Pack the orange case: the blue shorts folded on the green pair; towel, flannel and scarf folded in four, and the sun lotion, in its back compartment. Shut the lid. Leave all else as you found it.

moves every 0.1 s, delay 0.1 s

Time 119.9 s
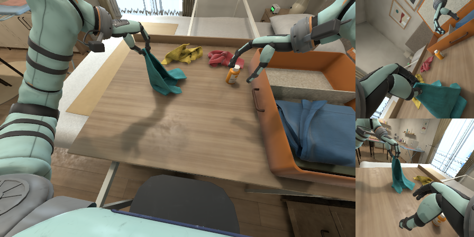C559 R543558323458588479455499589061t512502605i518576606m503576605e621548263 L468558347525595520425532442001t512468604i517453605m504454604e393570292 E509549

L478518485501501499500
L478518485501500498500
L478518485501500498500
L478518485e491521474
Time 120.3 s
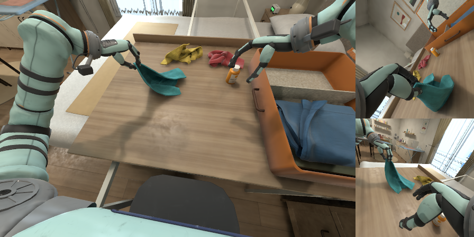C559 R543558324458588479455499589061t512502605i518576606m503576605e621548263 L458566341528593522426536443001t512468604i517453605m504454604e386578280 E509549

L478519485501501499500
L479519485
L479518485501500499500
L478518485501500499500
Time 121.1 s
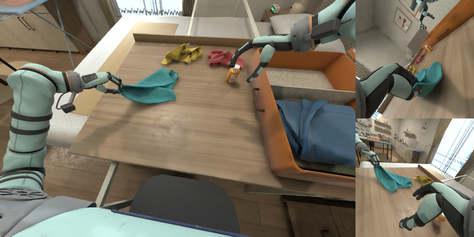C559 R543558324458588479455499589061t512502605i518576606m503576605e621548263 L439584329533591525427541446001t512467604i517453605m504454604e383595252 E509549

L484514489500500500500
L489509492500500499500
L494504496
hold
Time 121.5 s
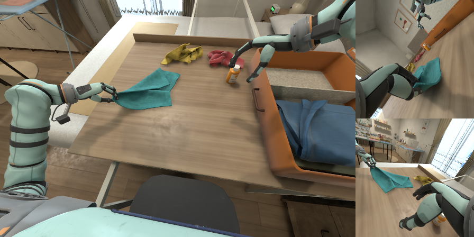C559 R543558324458588479455499589061t512502605i518576606m503576605e621548263 L433589326535590525427543446001t512467604i517453605m504454604e384599246 E509549

L500498499500500501500
hold
hold
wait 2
L501499499
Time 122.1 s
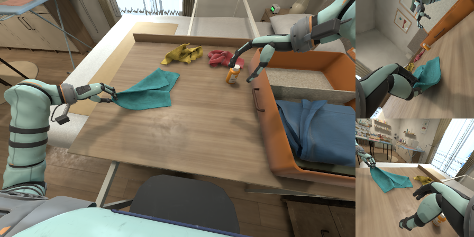C559 R543558324458588479455499589061t512502605i518576606m503576605e621548263 L433589326534591525427542446001t512467604i517453605m504454604e384598245 E509549

R497499499500501500500i500501500
R489502499501502498500t501505500i500498500m500498500
R479506500502503496500t501501500
R469510501503505494500t500504500
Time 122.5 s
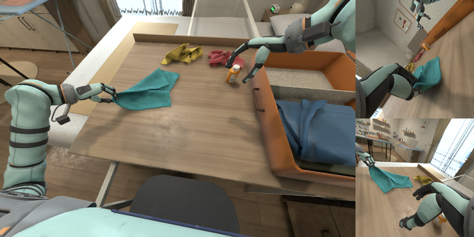C559 R540559324459589481457500590058t513504605i518576606m503576605e620547264 L433589326534591525427542446001t512467604i517453605m504454604e384599245 E509549

R462513501504506493500t500499500i500501500
R461515502505506493500t500501500i500499500m500499500e476503527
R462516502505506493500t500507500i500495500m500497500e472504528
R462517502505507492500t500501500i500498500m500498500e469502528 L500498499
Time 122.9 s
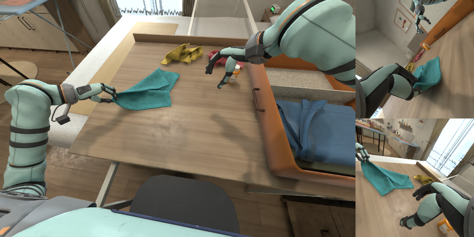C559 R524566325468594489465499594056t513506605i518575606m503574605e612547274 L433589326534591525427542446001t512467604i517453605m504454604e384598245 E509549

R463518502505507492500t500502500i500499500m500498500
R463519503505506493500t500498500
R464520503504506493500t500500499i500498500m500498500
R464520503503507492500t500503500
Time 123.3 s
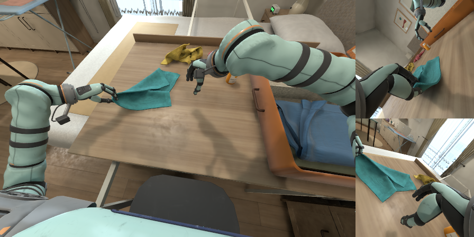C559 R508575328479598498474496596052t513508605i518572606m503572605e597548286 L433589326534591525427542446001t512467604i517453605m504454604e384599245 E509549

R465520505503507492500t500500499i500501500m500499500
R465521506503507492500t500502500i500500499m500499500
R467523505502507492500t500507500i500496500m500497500
R472527504502507492500t500501500i500498500
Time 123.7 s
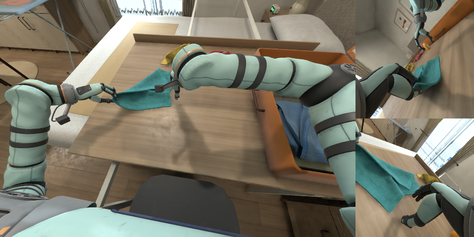C559 R492585330492600504484495599048t513510604i518571605m503570605e577547295 L433589326534591525427542446001t512467604i517453605m504454604e384598245 E509549

R479529503502506494500t500499500i500498500m500499500
R488525501501503497500t500498500m500499500
R496517500500501499500
R500508499
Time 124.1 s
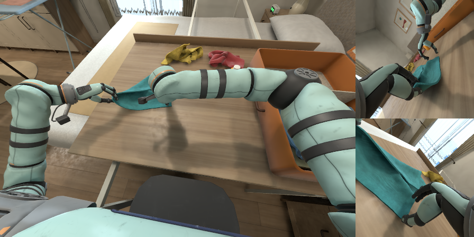C559 R485597332500600506490494599045t513511604i518568605m503568605e563551297 L434589326534591525427542446001t512467604i517453605m504454604e384598245 E509549

hold
hold
R501498499
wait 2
R502498499
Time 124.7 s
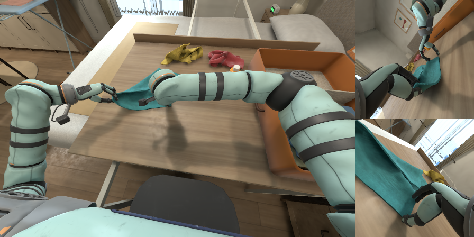C559 R484598332500600505490495599045t513511604i518568605m503568605e562553297 L434589326534591525427542446001t512467604i517453605m504454604e384599245 E509549

hold
R502498499
hold
hold
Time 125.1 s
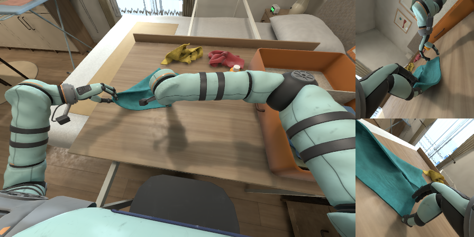C559 R485598332500600505490495599045t513511604i518568605m503568605e562553297 L434589326534591525427542446001t512467604i517453605m504454604e384599245 E509549

R500504499
R500509499
R501511499
R501510498
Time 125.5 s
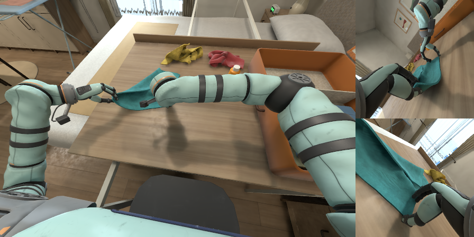C559 R485602332500600505490495599045t513511604i518568605m503568605e562555297 L434589326534591525427542446001t512467604i517453605m504454604e384599245 E509549

R501505498
Ri500499500
R501503499
hold
Rt500502500i500497500m500498500
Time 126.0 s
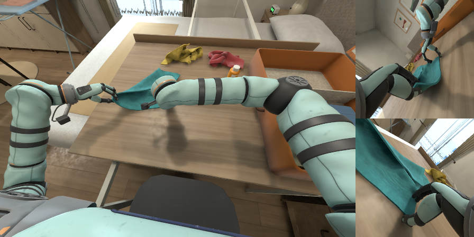C559 R485603333499600506490493599045t513511604i518569605m503568605e562556297 L433589326534591525427542446001t512467604i517453605m504454604e384599246 E509549

R501502499t500504500m500499500
Rt500509499i500494500m500497499
Rt501514498i499490499m500495499
Rt501515497i499488499m500494499
Rt501512498i500488499m500494500
